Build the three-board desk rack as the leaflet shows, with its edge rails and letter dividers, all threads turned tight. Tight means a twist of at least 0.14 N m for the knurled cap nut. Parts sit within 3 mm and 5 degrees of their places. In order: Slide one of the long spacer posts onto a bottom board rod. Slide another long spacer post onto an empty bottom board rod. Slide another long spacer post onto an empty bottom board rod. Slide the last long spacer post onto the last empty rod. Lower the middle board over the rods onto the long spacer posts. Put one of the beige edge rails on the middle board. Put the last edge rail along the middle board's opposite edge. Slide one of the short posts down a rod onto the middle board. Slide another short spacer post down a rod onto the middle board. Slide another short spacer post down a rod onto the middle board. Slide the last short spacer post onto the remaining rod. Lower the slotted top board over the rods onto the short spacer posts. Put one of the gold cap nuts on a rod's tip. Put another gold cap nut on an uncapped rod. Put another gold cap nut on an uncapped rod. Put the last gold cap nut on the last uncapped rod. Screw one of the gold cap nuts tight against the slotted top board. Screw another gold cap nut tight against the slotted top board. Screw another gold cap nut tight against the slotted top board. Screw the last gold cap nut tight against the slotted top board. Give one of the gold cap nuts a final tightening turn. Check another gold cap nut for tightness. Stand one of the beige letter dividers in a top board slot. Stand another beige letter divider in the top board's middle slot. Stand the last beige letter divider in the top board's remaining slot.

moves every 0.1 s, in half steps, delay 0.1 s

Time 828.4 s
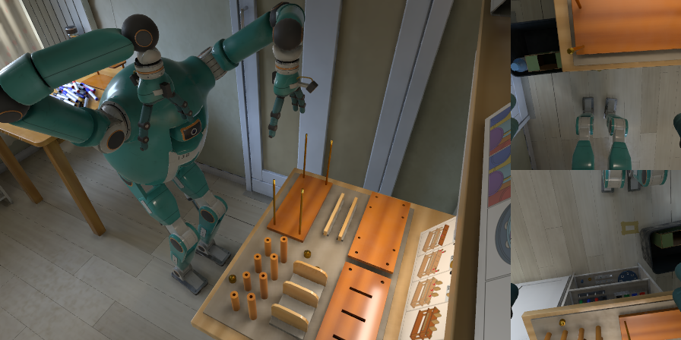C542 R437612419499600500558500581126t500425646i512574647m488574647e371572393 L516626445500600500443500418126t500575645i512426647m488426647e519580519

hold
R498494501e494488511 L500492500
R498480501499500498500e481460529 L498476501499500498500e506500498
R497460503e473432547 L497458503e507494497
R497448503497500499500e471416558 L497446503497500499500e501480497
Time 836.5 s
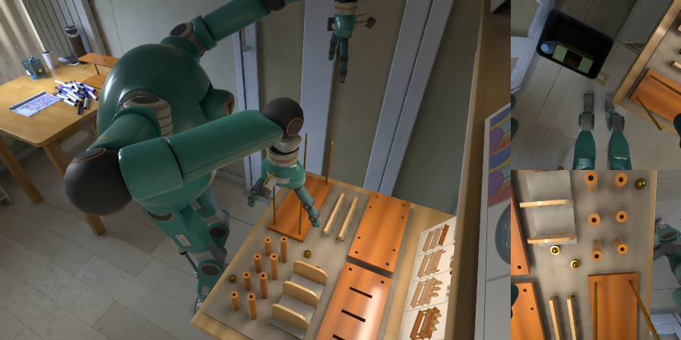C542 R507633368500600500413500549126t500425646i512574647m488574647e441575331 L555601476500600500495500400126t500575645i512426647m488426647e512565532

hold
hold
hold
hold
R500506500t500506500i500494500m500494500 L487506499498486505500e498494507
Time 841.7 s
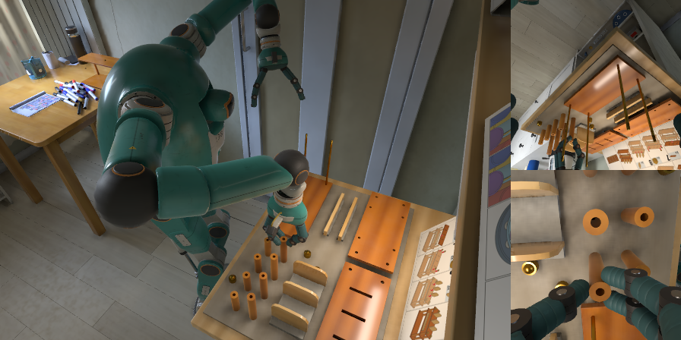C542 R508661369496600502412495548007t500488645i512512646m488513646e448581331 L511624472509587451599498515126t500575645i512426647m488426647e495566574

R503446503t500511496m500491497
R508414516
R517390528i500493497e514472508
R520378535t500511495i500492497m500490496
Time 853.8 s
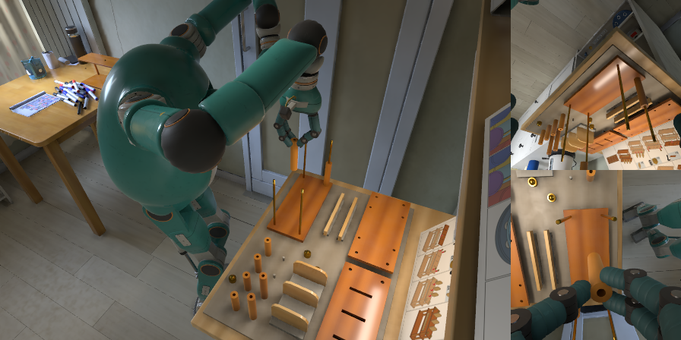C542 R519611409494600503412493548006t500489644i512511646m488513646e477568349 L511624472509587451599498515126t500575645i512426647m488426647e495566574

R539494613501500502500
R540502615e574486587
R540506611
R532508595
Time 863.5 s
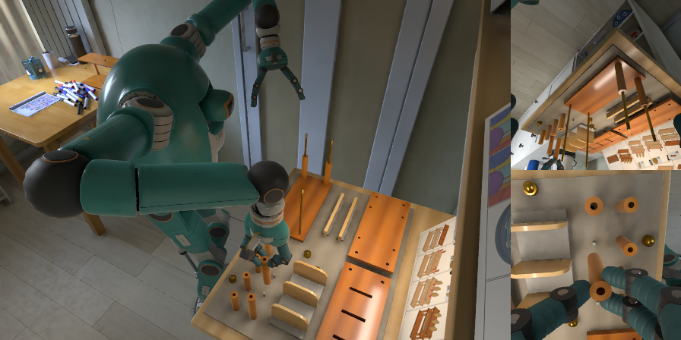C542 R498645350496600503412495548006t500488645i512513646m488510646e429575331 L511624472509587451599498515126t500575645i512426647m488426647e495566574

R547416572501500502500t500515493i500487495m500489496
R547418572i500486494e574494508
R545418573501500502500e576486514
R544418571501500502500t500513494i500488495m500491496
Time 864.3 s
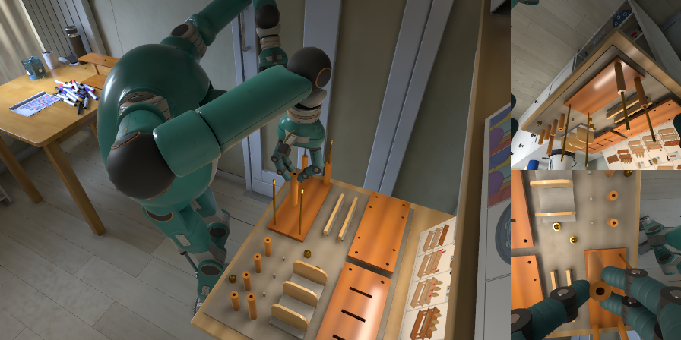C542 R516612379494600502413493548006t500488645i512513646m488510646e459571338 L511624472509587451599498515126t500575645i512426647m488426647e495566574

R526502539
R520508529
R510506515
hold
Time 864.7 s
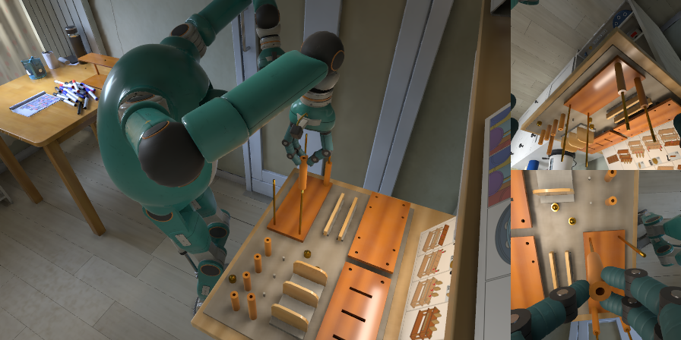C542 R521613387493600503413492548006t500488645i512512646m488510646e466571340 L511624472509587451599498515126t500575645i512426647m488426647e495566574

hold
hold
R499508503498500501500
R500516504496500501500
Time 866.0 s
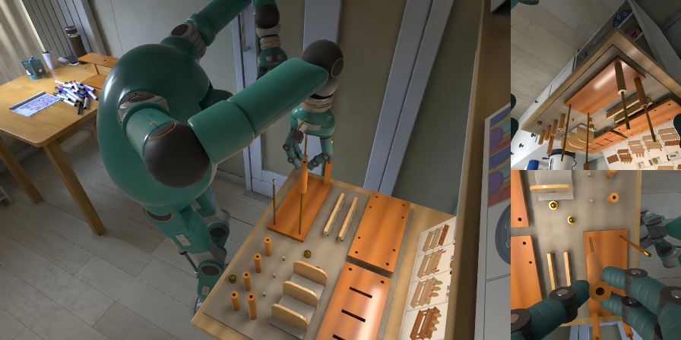C542 R521621387493600502413493548006t500488645i512512646m488510646e466574340 L511624472509587451599498515126t500575645i512426647m488426647e495566574

R500598500e502524493
R500604500e504526494
R500602500500500500500t500512495i500489496m500491497e509528496
R500594500t500514494i500487495m500490496e509528496
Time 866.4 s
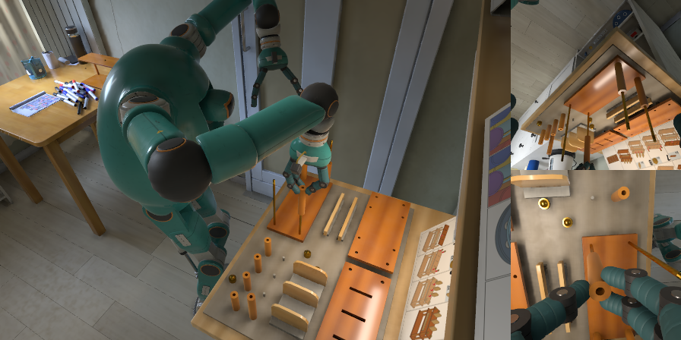C542 R521642387492600502413493548006t500488645i512512646m488510646e467579338 L511624472509587451599498515126t500575645i512426647m488426647e495566574

R500584500t500515493i500486494m500489495
R499558498
R497536499
R500514500t500513495i500488495m500492497
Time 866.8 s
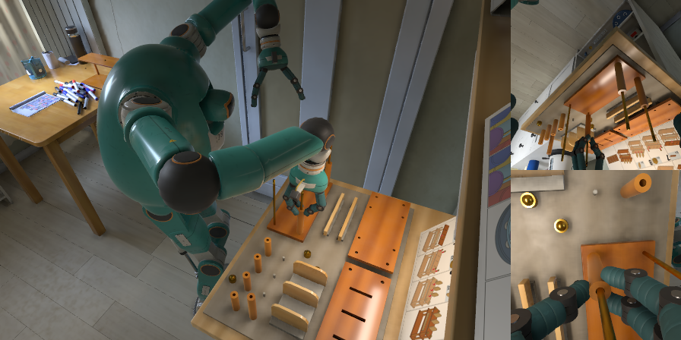C542 R521657387492600502413492548006t500488645i512512646m488510646e469584338 L511624472509587451599498515126t500575645i512426647m488426647e495566574

R500504500t500510496i500490496m500494498
Rt500511496m500493498
Rt500513494i500488495m500491496
Rt500510495i500491496m500493497
Rt500504499i500497499m500498499
Rt500499500i500501500m500501500
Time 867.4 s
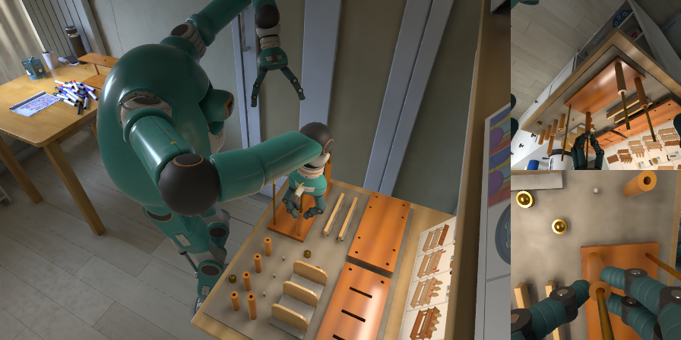C542 R521658387493600502413493548008t500487645i512513646m488511646e469584338 L511624472509587451599498515126t500575645i512426647m488426647e495566574

Rt500498500i500502500m500502500
Rt500496500i500503500m500503500
Rt500496500i500504500m500504500
Rt500492500i500508500m500510500
Rt500494500i500505500
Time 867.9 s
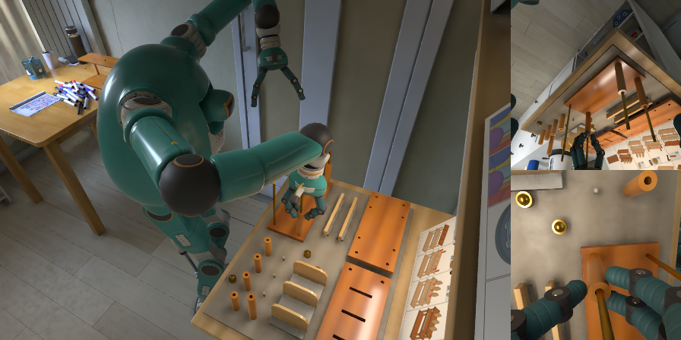C542 R521659387492600502413492548017t500482645i512518646m488515646e469584338 L511624472509587451599498515126t500575645i512426647m488426647e495566574

Rm500506500
hold
R500494500
R500468500
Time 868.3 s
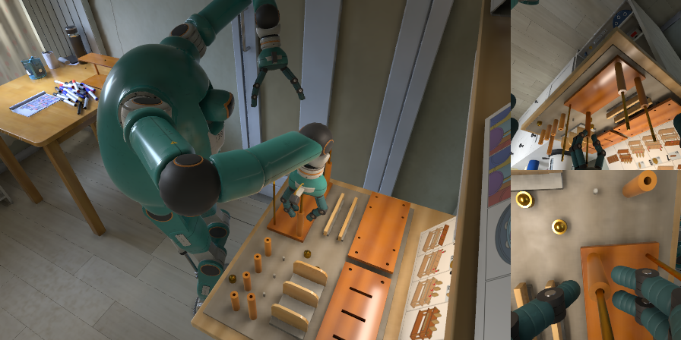C542 R521658387492600502413492548026t500478645i512521646m488521646e469584338 L511624472509587451599498515126t500575645i512426647m488426647e495566574

R501436502
R501404502
R499388498
R496388491500500500500
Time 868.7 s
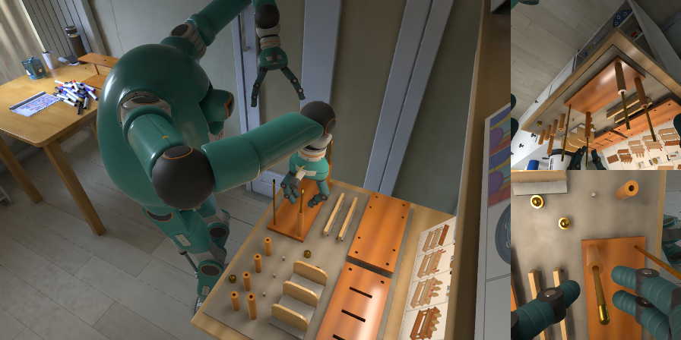C542 R521640387493600502413493548026t500478645i512521646m488521646e467578338 L511624472509587451599498515126t500575645i512426647m488426647e495566574

R488404481
R473442457500500500500
R459482432
R447516413500500500500
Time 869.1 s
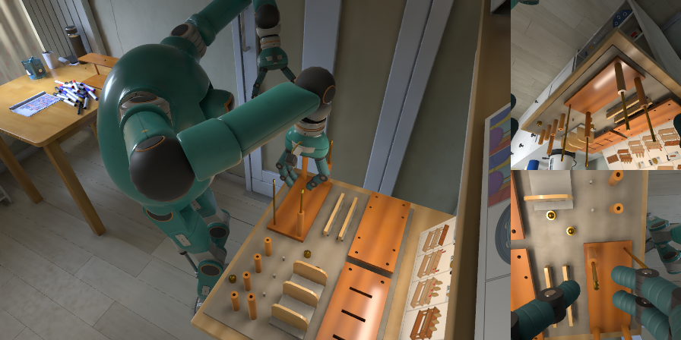C542 R515626378493600502413493548026t500478645i512521646m488521646e457575335 L511624472509587451599498515126t500575645i512426647m488426647e495566574

R442534405499500498500
R439548403
R442554405
R443556406499500498500
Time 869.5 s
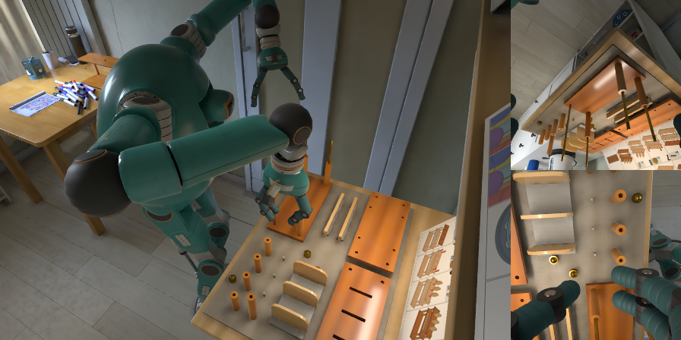C542 R503636358494600502413494548026t500478645i512521646m488521646e436575331 L511624472509587451599498515126t500575645i512426647m488426647e495566574

R445556408
R443556408e429498506
R447554411499500498500
R460550434
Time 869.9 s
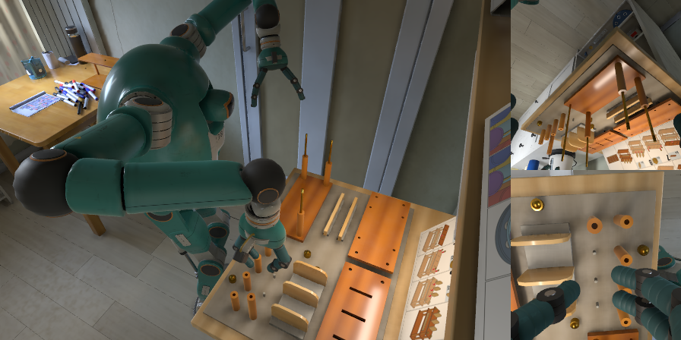C542 R492648338495600503413495548026t500478645i512521646m488521646e420574332 L511624472509587451599498515126t500575645i512426647m488426647e495567574

R474544461
R489526483
hold
hold
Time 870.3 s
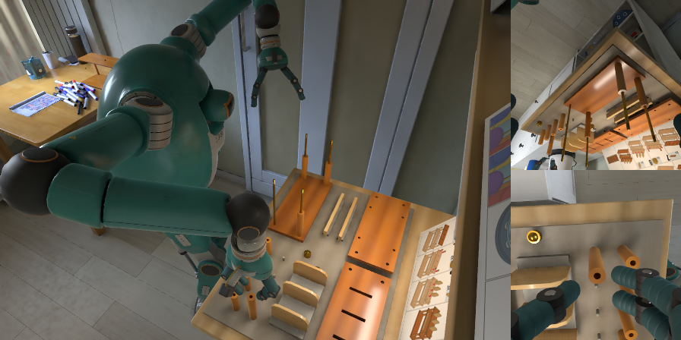C542 R488654333496600503412495548026t500478645i512521646m488521646e418574332 L511624472509587451599498515126t500575645i512426647m488426647e495566574

hold
R501516502
R503534501
R501538502
R500532500
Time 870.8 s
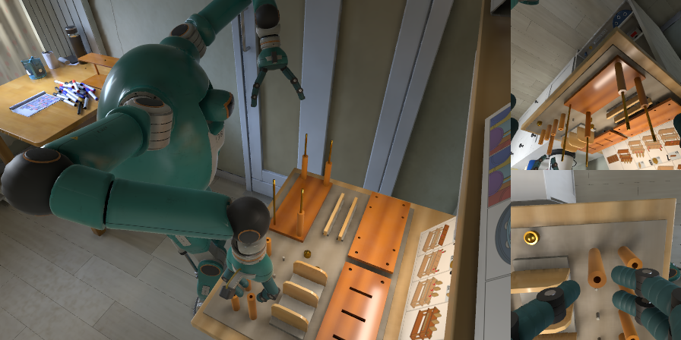C542 R488658333495600503413495548026t500478645i512521646m488521646e420575332 L511624472509587451599498515126t500575645i512426647m488426647e495566574

R500518500
R500506500
hold
hold
Rt500504500i500495500m500496500
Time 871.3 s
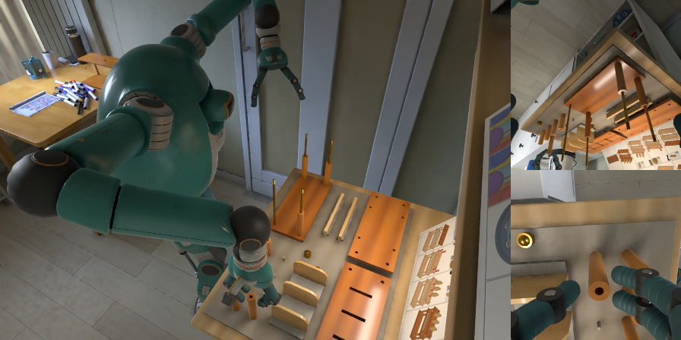C542 R488661333496600503413495548026t500478645i512521646m488521646e421575332 L511624472509587451599498515126t500575645i512426647m488426647e495566574

hold
hold
Rt500504500i500495500m500496500
Rt500504500i500495500m500496500
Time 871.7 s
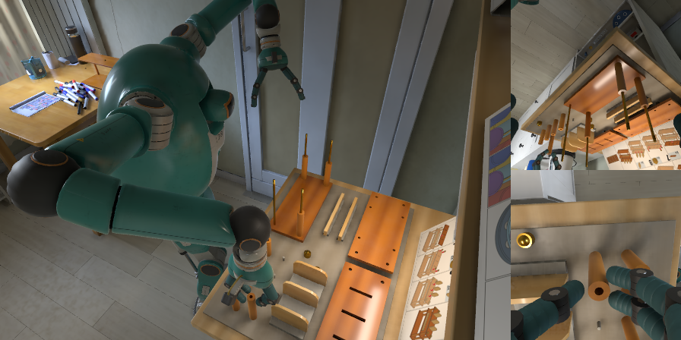C542 R488661333496600503413495548017t500482645i512516646m488517646e421575332 L511624472509587451599498515126t500575645i512426647m488426647e495566574

Rm500496500
Rt500504500i500495500m500496500
Rt500502500i500495500m500496500
Rt500499500i500499500m500500501
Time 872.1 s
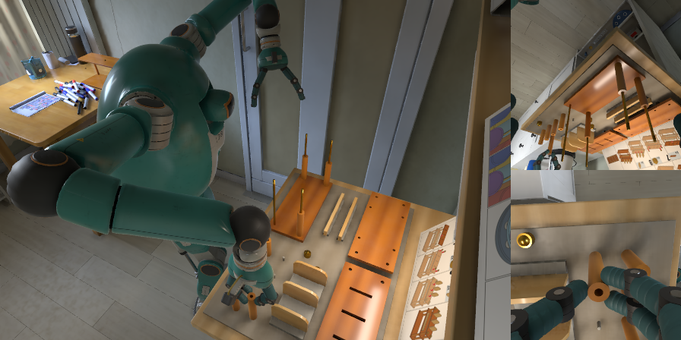C542 R488661333496600503413495548010t500485645i512511647m488514647e421575332 L511624472509587451599498515126t500575645i512426647m488426647e495566574

Rt500506497i500496498m500496498
Rt500513494i500492496m500491496
Rt500517492i500488494m500488494
R500486500t500515493i500489495m500489495
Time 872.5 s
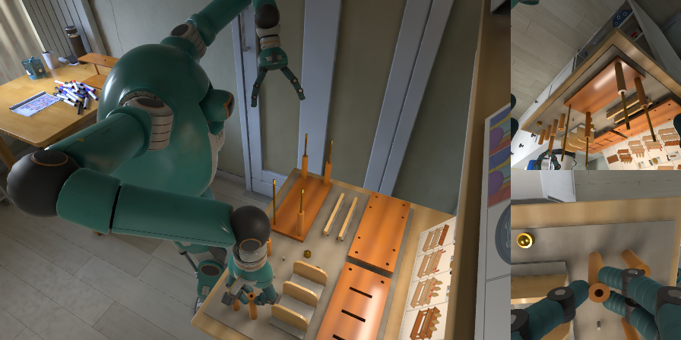C542 R488661333496600503413495548006t500488644i512510646m488512646e421575332 L511624472509587451599498515126t500575645i512426647m488426647e495566574

R501460502t500514494m500488495
R505434519500504500500
R513414546500512500500
R519406572501520502500
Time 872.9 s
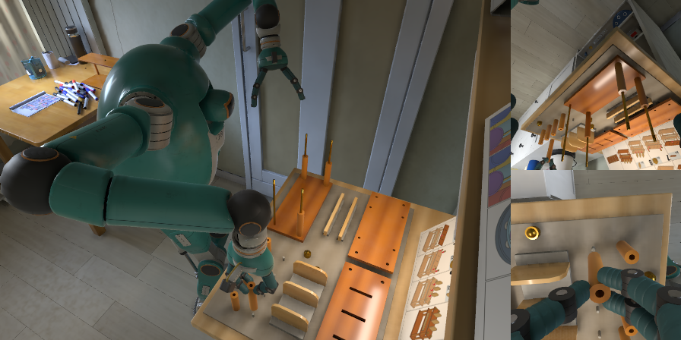C542 R490649338496600503415495552006t500488644i512509646m488512646e419574333 L511624472509587451599498515126t500575645i512426647m488426647e495566574

R524410589501526502500
R525418600503528503500
R526422601503530503500
R526422601503530503500
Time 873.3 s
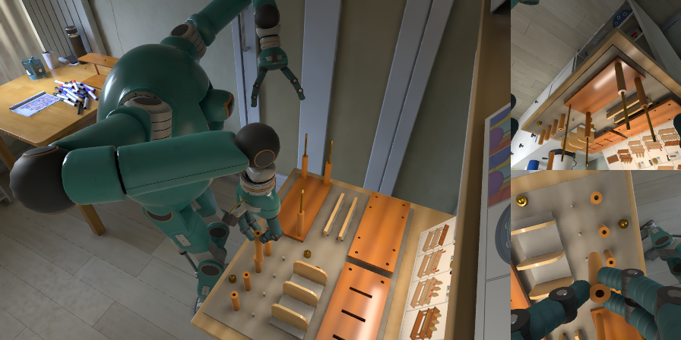C542 R494630358496600504427494568006t500488644i512509646m488512646e426573332 L511624472509587451599498515126t500575645i512426647m488426647e495566574

R526420601503530503500
R525424600503528501500
R525428593501528502500e584486513
R522448586501526504500e577480517
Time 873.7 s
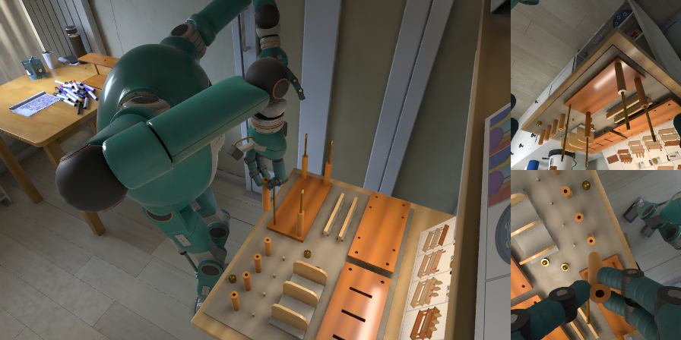C542 R499614379496600505443494582006t500488644i512509646m488512646e443572333 L511624472509587451599498515126t500575645i512426647m488426647e495566574

R520474580503522501500
R518502568503516501500
R514512554503512501500
R509512535503508501500
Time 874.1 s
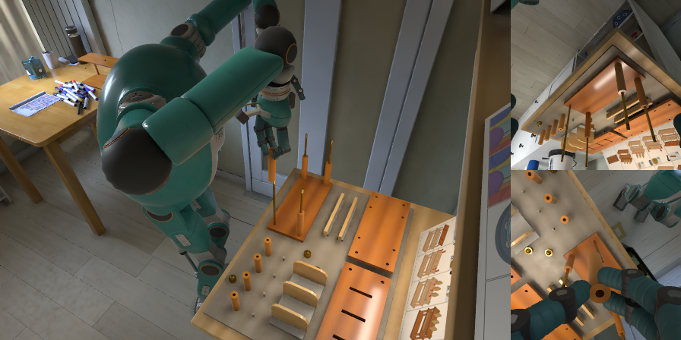C542 R503611394496600506454493588006t500488644i512509646m488512646e456570337 L511624472509587451599498515126t500575645i512426647m488426647e495566574

R504508516
R501502502500502500500
hold
hold
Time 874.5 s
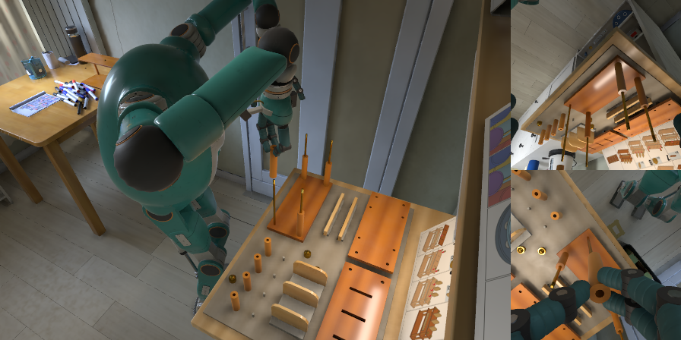C542 R504612396495600506456493589006t500488644i512509646m488512646e457570337 L511624472509587451599498515126t500575645i512426647m488426647e495566574

R499508498499500496500
R497516499497500493500
R496520500
R498516501
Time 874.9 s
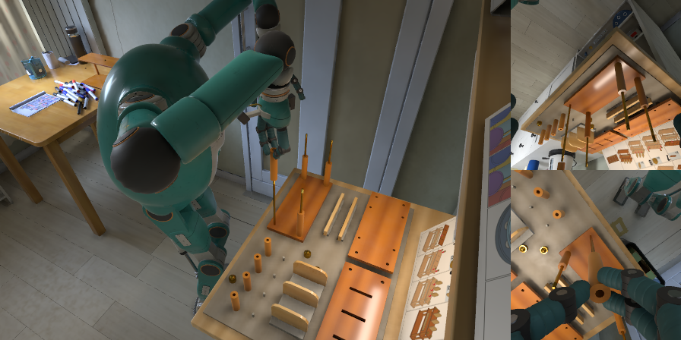C542 R503615396499600505456495589006t500488644i512509646m488512646e456570336 L511624472509587451599498515126t500575645i512426647m488426647e495566574

R500510500
hold
hold
hold
R500532500
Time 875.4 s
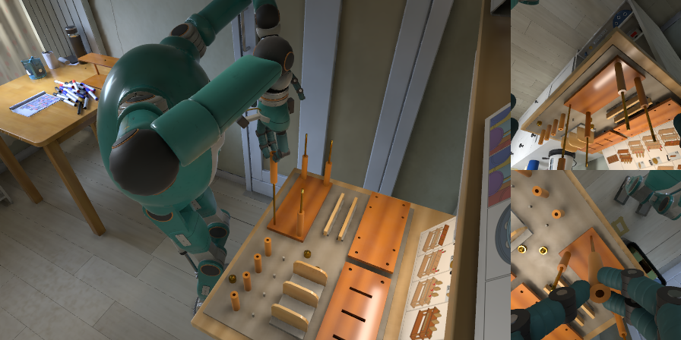C542 R503616396499600505456495589006t500488644i512509646m488512646e456571336 L511624472509587451599498515126t500575645i512426647m488426647e495566574

R500566500
R499590498
R501598497
R500602500
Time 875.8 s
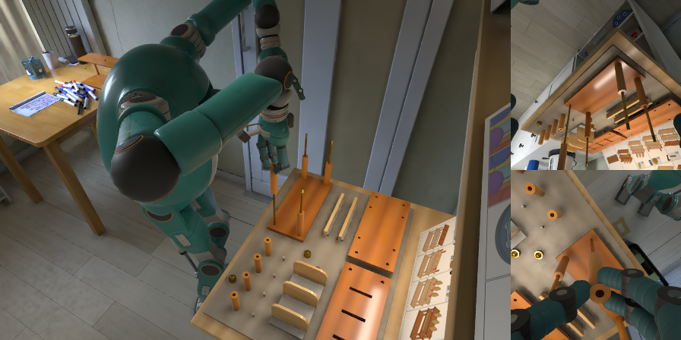C542 R503631395498600505456495589006t500488644i512509646m488512646e456575335 L511624472509587451599498515126t500575645i512426647m488426647e495566574

R500602500
R500596500e515524499
R499584498
R500558500
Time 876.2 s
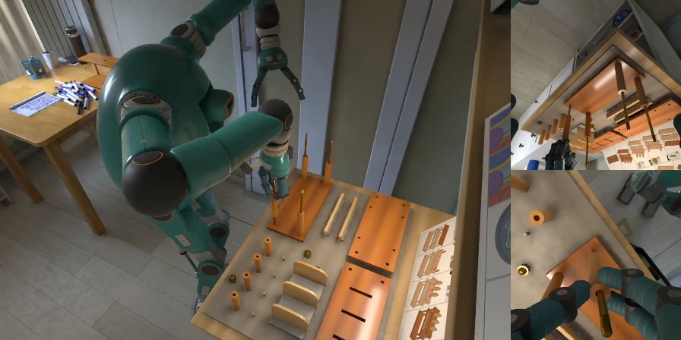C542 R503652395498600505456495589006t500488644i512509646m488512646e459581334 L511624472509587451599498515126t500575645i512426647m488426647e495566574

R498532501
R500514500
hold
hold
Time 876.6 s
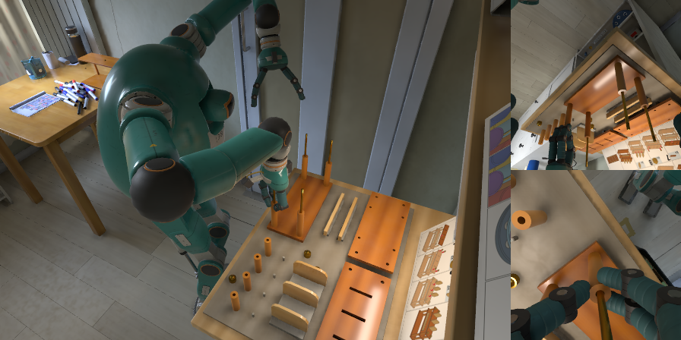C542 R503658396499600505455495589006t500488644i512509645m488512646e460582334 L511624472510587451599498515126t500575645i512426647m488426647e495566574

hold
R499502498t500510496i500493497m500490496
R499500498t500503499i500497499m500497499
Rt500499500i500501500m500501500
R500494500t500498500i500502500m500502500
R500464500t500497500i500503500m500503500
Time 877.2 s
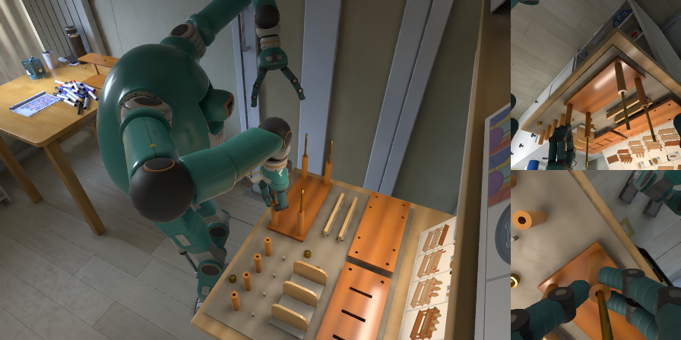C542 R503658395499600505455495589009t500486645i512511646m488514646e460582334 L511624472509587451599498515126t500575645i512426647m488426647e495566574

R502428499t500496500i500504500m500504500
R515398499500496500500t500487500i500516500m500513500
R529386497500494500500t500479501i500526500m500521500
R544398496498490501500t500474501i500529501m500526501
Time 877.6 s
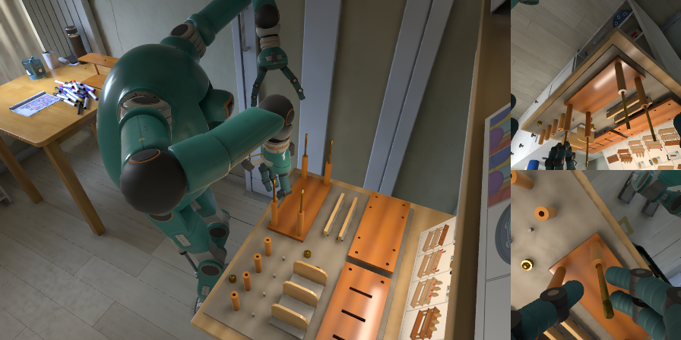C542 R506638395499600505454495588033t500474645i512524646m488525646e458577335 L511624472510587451599498515126t500575645i512426647m488426647e495566574

R556428496498486501500t500472500i500528500m500527500e535482519
R578468491497480499500t500472500i500527500m500528500e549494522
R596506489497476499500t500472500i500523500m500523500e564510527
R606544487497474499500i500521500m500520500e574528530
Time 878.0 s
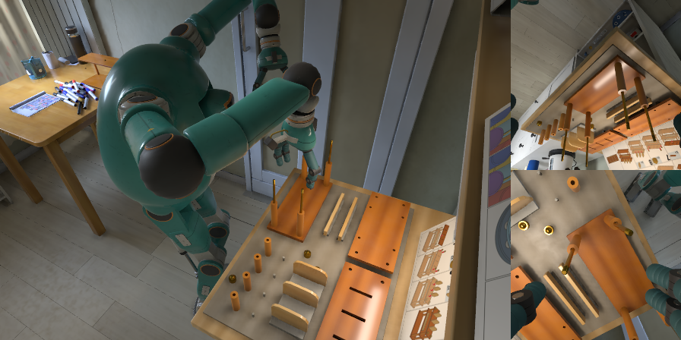C542 R522630394498600504442496581101t500440646i512558647m488558647e468576340 L511624472509587451599498515126t500575645i512426647m488426647e495566574

R610562486497474497500t500489500e572534532
R610572486497474497500t500495499e572538537
R613574487496472495500
R611574487496472495500
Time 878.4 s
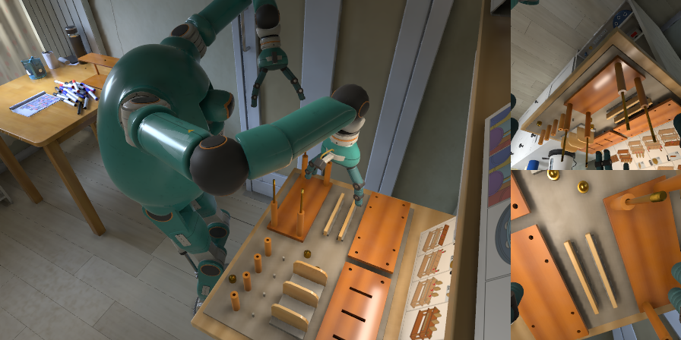C542 R546644391498600502427497568125t500429645i512571647m488570647e484584348 L511624472509587451599498515126t500575645i512426647m488426647e495567574

R610574486496474495500
R610576486496474495500
R605574488496474495500
R578566491497480497500
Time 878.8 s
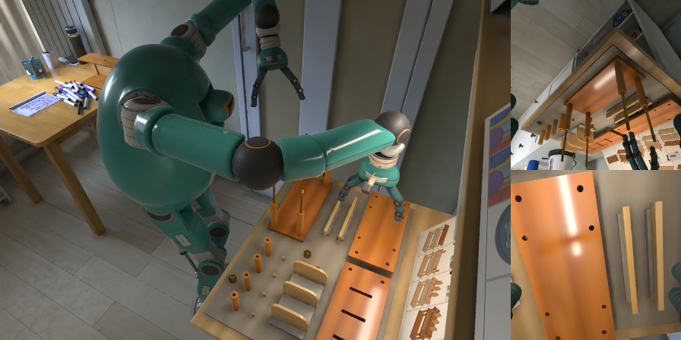C542 R569659389499600501415499553126t500428645i512571647m488570647e499595362 L511624472510587451599498515126t500575645i512426647m488426647e495566574

R548554492497488497500
R524532495
hold
hold
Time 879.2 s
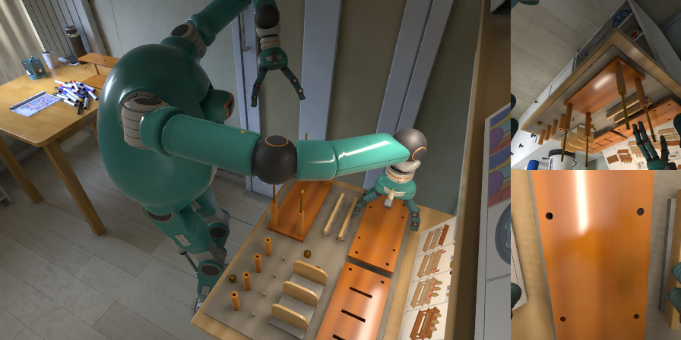C542 R575667388500600500412500548126t500428645i512571647m488570647e503600369 L511624472510587451599498515126t500575645i512426647m488426647e495566574

R499502498
hold
hold
R501522502
